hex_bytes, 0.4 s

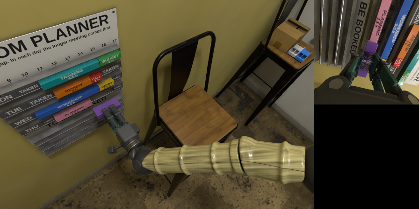R -112 655 371, -61 0 79, 0 -100 0, 25. Base. Camera 1633, 9 84 54, 99 -11 0

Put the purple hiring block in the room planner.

76D85F8E97F37EB7EDFFF800800800
